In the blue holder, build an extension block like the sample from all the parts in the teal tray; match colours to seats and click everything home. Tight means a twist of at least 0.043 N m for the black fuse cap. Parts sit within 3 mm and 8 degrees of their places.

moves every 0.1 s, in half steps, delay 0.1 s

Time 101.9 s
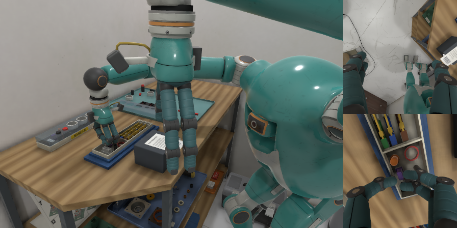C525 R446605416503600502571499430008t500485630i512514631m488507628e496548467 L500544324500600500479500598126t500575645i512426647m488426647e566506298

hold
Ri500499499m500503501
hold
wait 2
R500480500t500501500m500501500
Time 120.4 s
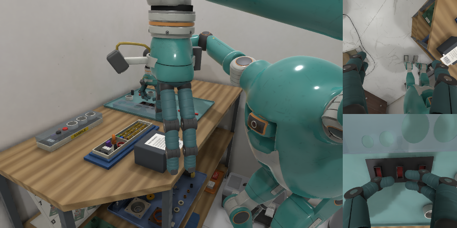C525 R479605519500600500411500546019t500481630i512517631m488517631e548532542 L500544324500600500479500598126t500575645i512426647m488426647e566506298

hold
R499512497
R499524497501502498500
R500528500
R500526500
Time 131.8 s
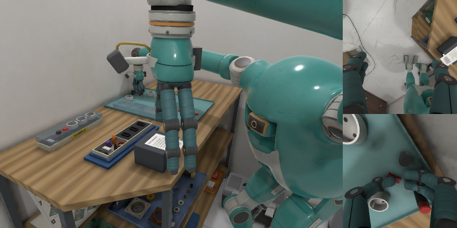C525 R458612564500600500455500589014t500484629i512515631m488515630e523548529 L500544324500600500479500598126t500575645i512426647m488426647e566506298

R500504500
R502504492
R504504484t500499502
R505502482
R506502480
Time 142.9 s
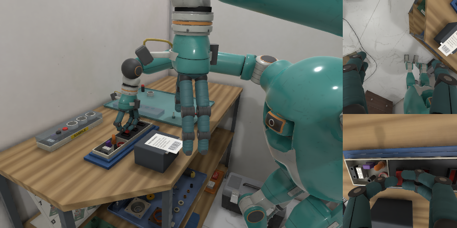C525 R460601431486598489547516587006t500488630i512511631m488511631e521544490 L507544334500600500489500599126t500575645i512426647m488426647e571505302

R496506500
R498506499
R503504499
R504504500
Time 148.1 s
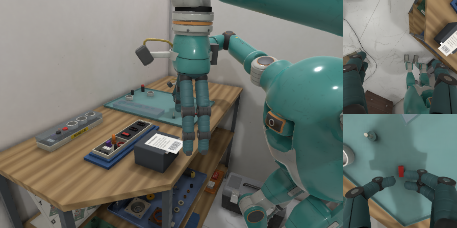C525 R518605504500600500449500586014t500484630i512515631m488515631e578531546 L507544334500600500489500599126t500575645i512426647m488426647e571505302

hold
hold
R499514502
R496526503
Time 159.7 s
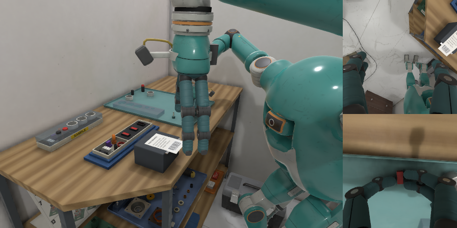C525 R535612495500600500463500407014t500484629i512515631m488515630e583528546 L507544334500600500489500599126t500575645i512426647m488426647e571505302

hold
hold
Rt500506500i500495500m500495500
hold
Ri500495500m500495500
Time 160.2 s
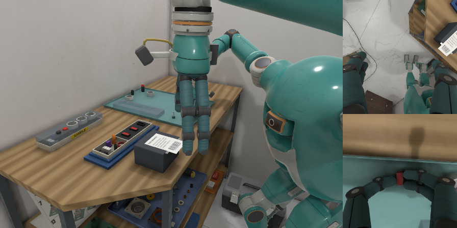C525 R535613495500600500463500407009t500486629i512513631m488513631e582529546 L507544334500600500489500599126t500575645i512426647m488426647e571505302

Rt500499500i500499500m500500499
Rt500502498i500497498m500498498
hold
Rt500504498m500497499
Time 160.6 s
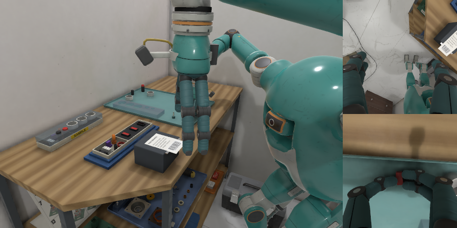C525 R535613495500600500463500407007t500487629i512511631m488511630e582529546 L507544334500600500489500599126t500575645i512426647m488426647e571505302

Rm500498500
hold
hold
R500486500
R496472498
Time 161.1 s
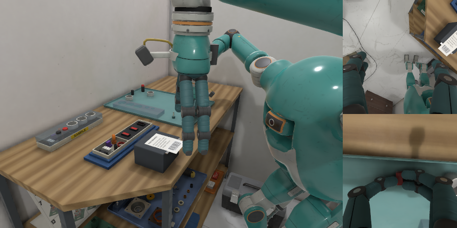C525 R535612495500600500463500407006t500488629i512511630m488511630e582529546 L507544334500600500489500599126t500575645i512426647m488426647e571505302

R480462486498500499500
R462460474498502499500t500504498i500496499m500497499
R440464460496504500500
R424470450494504499500t500505497i500496498m500496498
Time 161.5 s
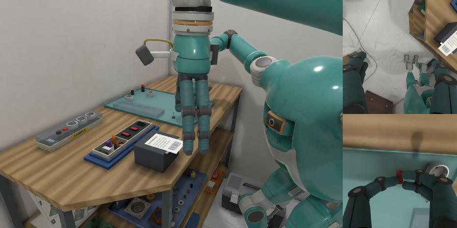C525 R530604491500600499462499408006t500488629i512511631m488511631e580529546 L507544334500600500489500599126t500575645i512426647m488426647e571505302

R418478445494504499500e413528473
R416486444493506501500t500507496i500494497m500495497
R416488444493506501500
R416492444493506501500
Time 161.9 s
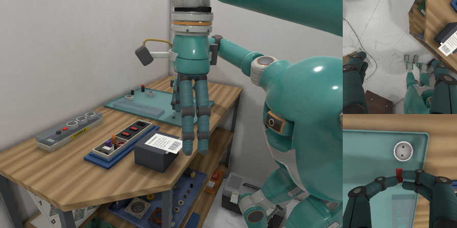C525 R512600479500600494458494409006t500488630i512511631m488511631e562535541 L507544334500600499489501599126t500575645i512426647m488426647e571505302

R416494444492504503500t500508495i500493496m500493497
R416494444492504503500
R416492444493506501500t500509495i500490495e435516447
R418492445493506501500t500509495i500488494e439510440
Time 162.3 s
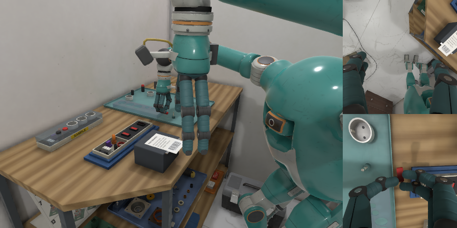C525 R494598467500599488455489411002t500490629i512512632m488505628e546541530 L507544334500600499489501599126t500575645i512426647m488426647e571505302

R424494447495504502500m500497498
R431496451495504502500i500486492m500497499
R440500458i500485490
R451508468496502503500
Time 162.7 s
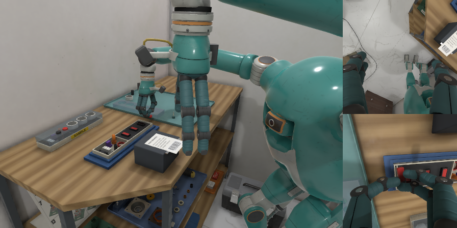C525 R478597455500599484452486413000t500492628i512514634m488503627e534544517 L507544334500600500489501599126t500575645i512426647m488426647e571505302

R468516479
R485522490t500506498i500484489m500500501
R496516495
hold
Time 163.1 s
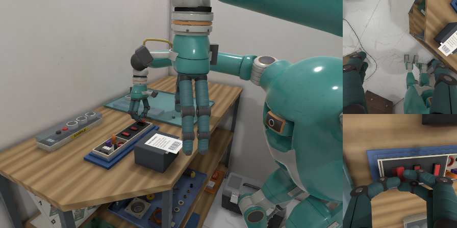C525 R472600451499598482452484414000t500492628i512514634m488502627e529547510 L507544334500600500489500599126t500575645i512426647m488426647e571505302

Rm500499499
hold
R501500503499500502500
R501502507488504505500
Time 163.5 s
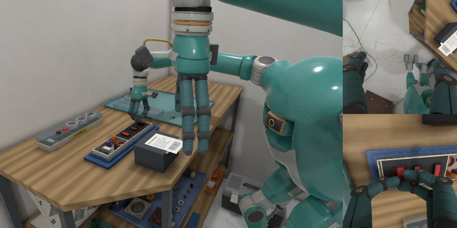C525 R472600451498598482452484414000t500491629i512513633m488502627e529547510 L507544334500600500489500599126t500575645i512426647m488426647e571505302

R503504511476508508500
R504504513469510511500
R503502511471508512500
R504500506483506507500
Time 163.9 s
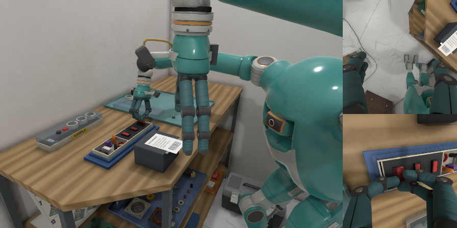C525 R472601453490594466449466421000t500491630i512513633m488502627e534549519 L507544334500600500489500599126t500575645i512426647m488426647e571505302

hold
hold
hold
R498500499508496493500e485492481
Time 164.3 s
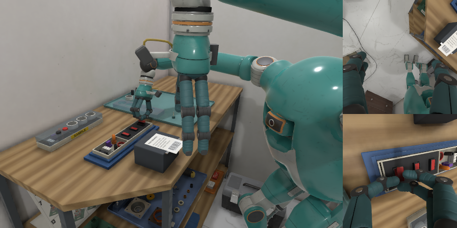C525 R473601453488592462448462424000t500491630i512513632m488502627e537550523 L507544334500600500489500599126t500575645i512426647m488426647e571505302

R496498498517494489500
R497498496521494486500
R497500496521494486500
R499500497513496491500
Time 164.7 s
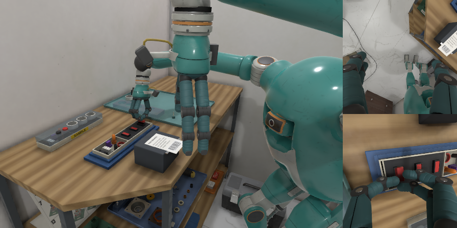C525 R472601453497596473449475418000t500491630i512513632m488502627e533548517 L507544334500600500489500599126t500575645i512426647m488426647e571505302

hold
hold
hold
R499504502496500500500
R499506502492500498500
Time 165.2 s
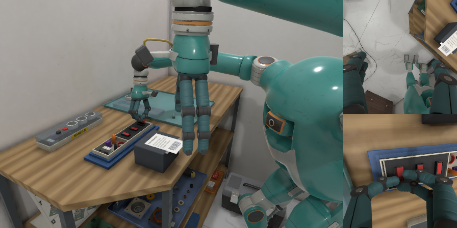C525 R472601453500597476449480416000t500491630i512513632m488502627e531548513 L507544334500600500489500599126t500575645i512426647m488426647e571505302

R499508502
R499506502
R499504502
R498504504
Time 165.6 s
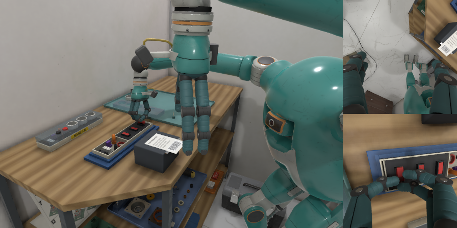C525 R472602454501596473449477417000t500490631i512513632m488502627e531549514 L507544334500600500489500599126t500575645i512426647m488426647e571505302

R498506504
R498506504
R499504502510500498500
R501504498519500498500
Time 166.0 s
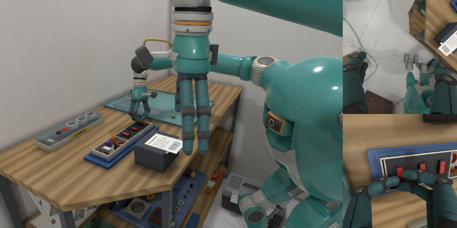C525 R472603454501596473449477417000t500490631i512513632m488502627e531549514 L507544334500600500489500599126t500575645i512426647m488426647e571505302

R501504494523500498500
R501504494523500498500
hold
hold
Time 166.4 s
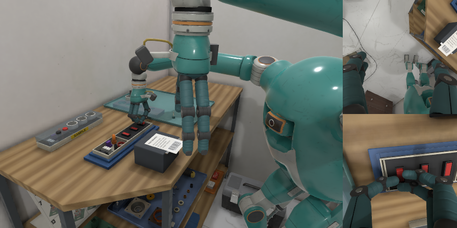C525 R472604454502599488449491415000t500490631i512512631m488502627e528548508 L507544334500600500489500599126t500575645i512426647m488426647e571505302

hold
hold
hold
hold
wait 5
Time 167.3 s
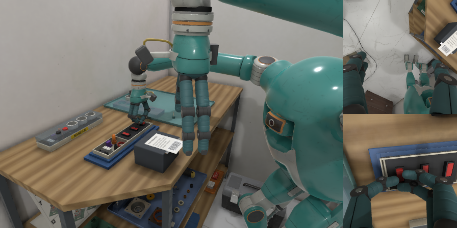C525 R472604454502599489449492415000t500490631i512512631m488502627e528548508 L507544334500600500489500599126t500575645i512426647m488426647e571505302

R500504500t500507495i500489494
Rt500502498i500496498
Rt500499500i500501500m500501500
Rt500498500i500502500m500502500
Rt500496500i500504500m500504500
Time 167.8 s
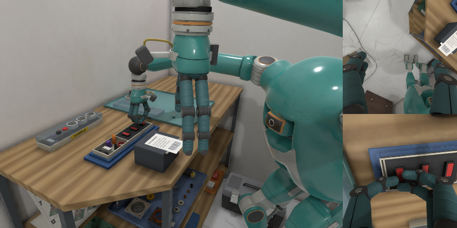C525 R472604454502599489449492415001t500489631i512512631m488502627e528548508 L507544334500600500489500599126t500575645i512426647m488426647e571505302

Rt500494500i500505500m500505500
Rt500493500m500509502
Rt500494500i500501500m500509503
Rt500498499i500498499m500507503
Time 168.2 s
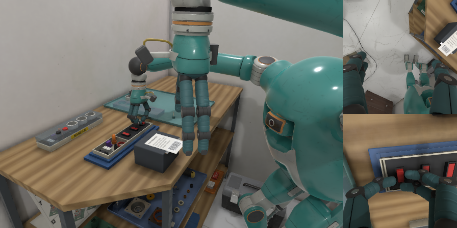C525 R472604454502599490449492415012t500484630i512517631m488509627e528548508 L507544334500600500489500599126t500575645i512426647m488426647e571505302

Rt500501500i500498500
Rt500502500m500502502
hold
Rm500501501
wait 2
R500488500
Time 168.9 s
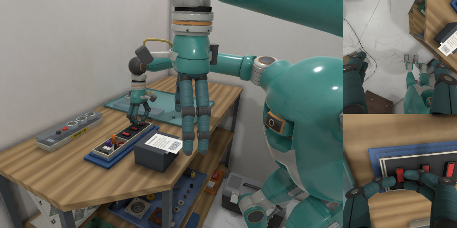C525 R472604454502599489449492415014t500484630i512515631m488514631e528548508 L507544334500600500489500599126t500575645i512426647m488426647e571505302

R499478497
R501482480
R503494463
R503502472e491492482
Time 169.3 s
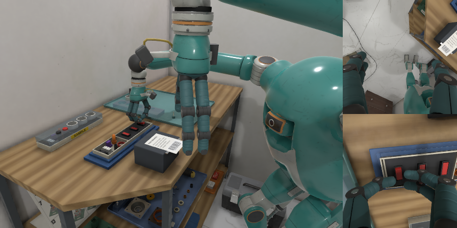C525 R472601452502599489448492415014t500484630i512515631m488514631e527547507 L507544334500600500489500599126t500575645i512426647m488426647e571505302

R501506489e494498490
R500508500e500502500
R500512500
R498510499
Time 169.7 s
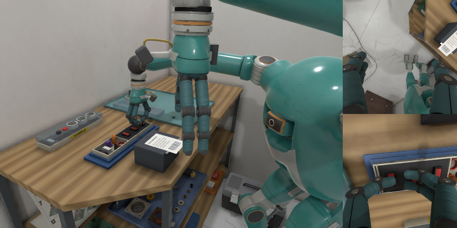C525 R472602449502599490449492415014t500484630i512515631m488515631e526547505 L507544334500600500489500599126t500575645i512426647m488426647e571505302

R498510499
R500506500
hold
hold
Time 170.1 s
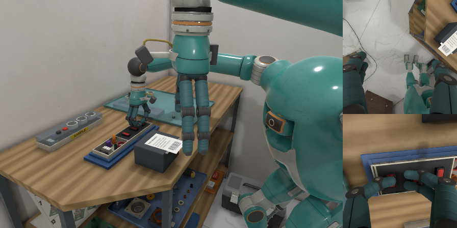C525 R472604448502599489449492415014t500484630i512515631m488514631e526547504 L507544334500600500489500599126t500575645i512426647m488426647e571505302

hold
R500492500
R500482500
R498470499
R500464500
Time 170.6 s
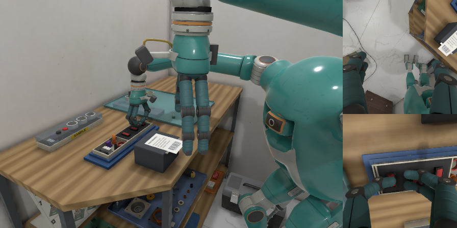C525 R472602449502599489449492415014t500484630i512515631m488514631e526547504 L507544334500600500489500599126t500575645i512426647m488426647e571505302

R500474500
hold
hold
Rm500501500
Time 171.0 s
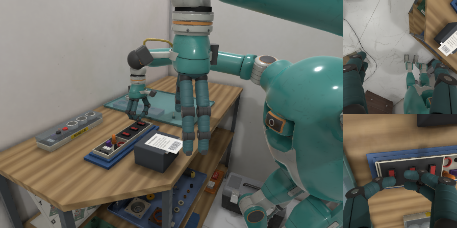C525 R472597448502599489449492415014t500484630i512515631m488515631e526545504 L507544334500600500489500599126t500575645i512426647m488426647e571505302

Rt500493506i500506506m500507506
Rt500476516i500524516m500525516
Rt500456517i500540517m500540517
Rt500451510i500547510m500547510
Rt500463501
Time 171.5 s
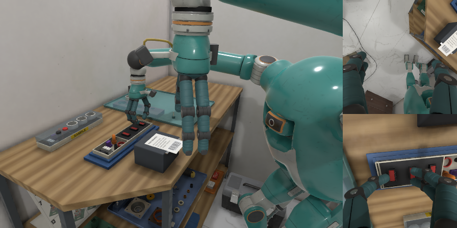C525 R472597448502599489449492415072t500454647i512544648m488544648e526545504 L507544334500600500489500599126t500575645i512426647m488426647e571505302

Rt500479497i500523497m500523497
Rt500492498m500511498
hold
R500498500
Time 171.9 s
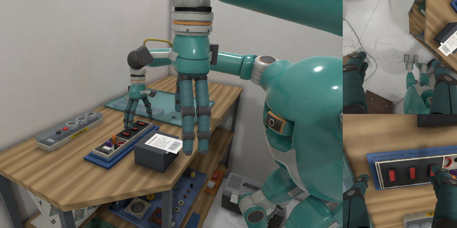C525 R472597448502599489449492415126t500426646i512572647m488572647e526545504 L507544334500600500489500599126t500575645i512426647m488426647e571505302

R500488500
R502478501t500504500i500495500m500496500
R511474505502504501500t500512500i500487500m500488500
R521474511502512501500
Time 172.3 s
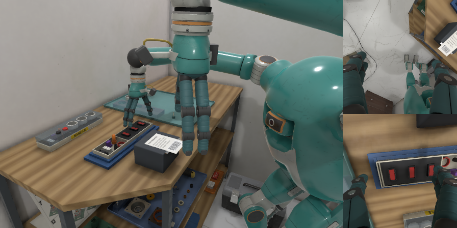C525 R472595449502599489449492415126t500426646i512573646m488573647e526544504 L507544334500600500489500599126t500575645i512426647m488426647e571505302

R528482515501524498500t500510500i500489500m500489500
R534492517501534498500t500507500i500488500m500489500
R534498517503540499500t500506500i500488500m500489500
R533500515502544501500t500506500i500488500m500489500e520486531
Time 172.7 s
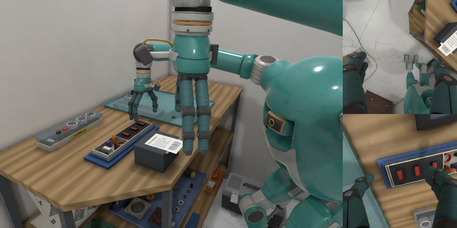C525 R478591451501600490435493424102t500439646i512558647m488559647e529541510 L507544334500600500489500599126t500575645i512426647m488426647e571505302

R529502513500544500500t500506500i500488500m500489500
R528502515501544498500t500507500i500488500m500489500
R530506515502546496500t500508500i500488500m500489500
R529504513503546499500t500509500i500488500m500489500
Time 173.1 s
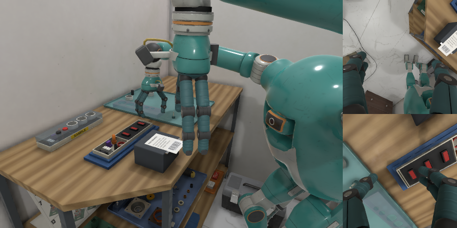C525 R485592455498600492414494449081t500446646i512543647m488546647e534539516 L507544334500600500489500599126t500575645i512426647m488426647e571505301

R529504513503544499500t500509500i500495500m500489500
R531504514501544498500t500509500i500495500m500495500
R530504515501546498500t500509500m500495500
R528504515501546498500t500511500e520488519
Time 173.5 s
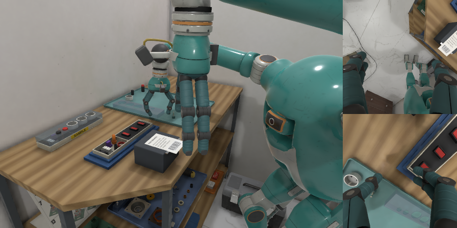C525 R491593458496600495402495480060t500457646i512534647m488534647e537538521 L507544334500600500489500599126t500575645i512426647m488426647e571505301

R528504515501544498500t500503499i500495499m500494499
R529502513502544496500t500503500i500499500m500499500
R529500513501546498500t500503500
R528504515501546498500t500503500
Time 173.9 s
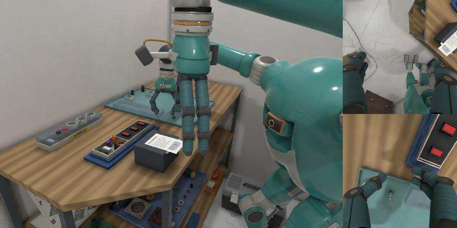C525 R497593461496600497401496514049t500464646i512530646m488530647e541537525 L507544334500600500489500599126t500575645i512426647m488426647e571506302

R528506515501544498500i500501500m500501500
R528506515499544497500
R531504514499546497500
R531504514502546496500
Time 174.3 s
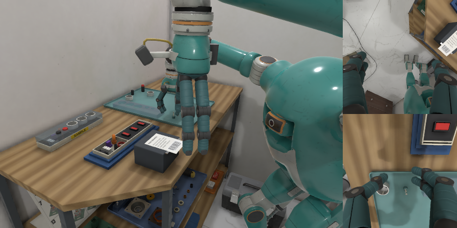C525 R504594464496600499411497546047t500467646i512531647m488531647e545536528 L507544334500600500489500599126t500575645i512426647m488426647e571506302

R528504515502544496500
R528504515499544497500
R528504515499544497500e521490515
R528504515499546497500e520488513
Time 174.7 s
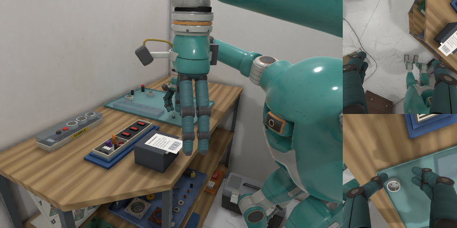C525 R511595468498600500435498576047t500467646i512531647m488532647e550535532 L507544334500600500489500599126t500575645i512426647m488426647e571505302

R528504515499546497500
R531508514499544497500
R533508515499540497500
R532510516501536498500
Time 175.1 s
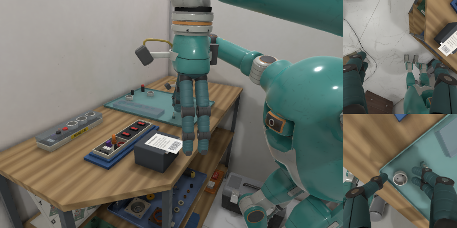C525 R517597470499600500460500592047t500467646i512531647m488532647e554534535 L507544334500600500489500599126t500575645i512426647m488426647e571505302

R528514515500526500500
R521520511500514500500
R512522506
R504518502
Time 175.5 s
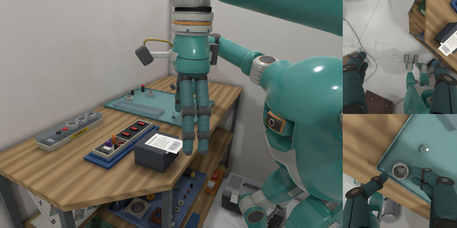C525 R523600473499600500479500598047t500467646i512531647m488532647e558533538 L507544334500600500489500599126t500575645i512426647m488426647e571505302

R500510500
hold
hold
hold
R500510496
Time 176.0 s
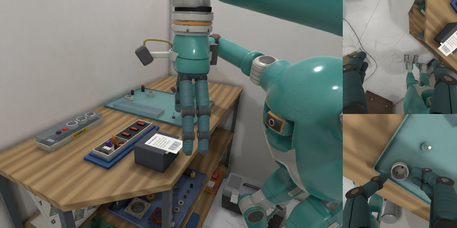C525 R523602474500600500479500598047t500467646i512531647m488532647e558534538 L507544334500600500489500599126t500575645i512426647m488426647e571505302

R499520493498500499500
R498526495
R498524499
R500520500
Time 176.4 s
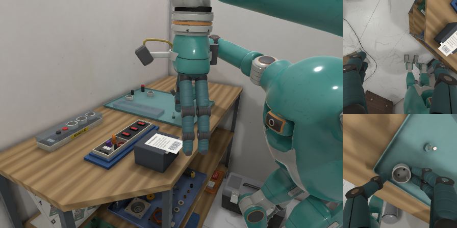C525 R523606473500600500479500598047t500467646i512531647m488532647e557535538 L507544334500600500489500599126t500575645i512426647m488426647e571505302

R500514500
hold
R500502500
Rt500505500i500496500m500495500
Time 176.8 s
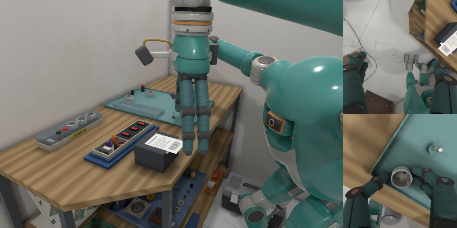C525 R523609473500600500479500598047t500467646i512531647m488532647e557537538 L507544334500600500489500599126t500575645i512426647m488426647e571505302

Ri500495500
Rt500506500i500495500m500495500
Rt500506500i500495500m500494500
Rt500505500i500495500m500495500
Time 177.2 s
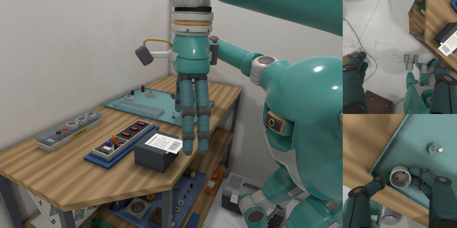C525 R523609473500600499479500598038t500472646i512527647m488527647e557537538 L507544334500600500489500599126t500575645i512426647m488426647e571505302

Rt500503499i500498500m500497499
Rt500508497i500495498m500494498
Rt500513495i500492497m500490496
Rm500490497
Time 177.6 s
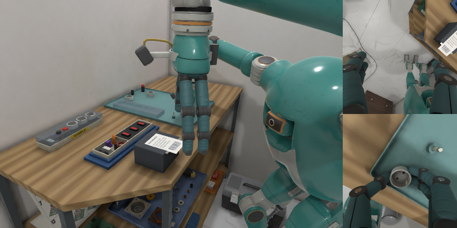C525 R523609473500600499479500598034t500474645i512525646m488526647e557537538 L507544334500600500489500599126t500575645i512426647m488426647e571505302

Rt500513496i500491498m500489497
hold
hold
R500482500
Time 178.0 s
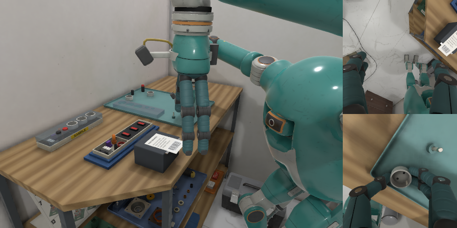C525 R523609473500600499479501598033t500475645i512525646m488526646e557537538 L507544334500600500489500599126t500575645i512426647m488426647e571505302

R497466496
R477456484
R451458468
R427466454501498498500e437496452
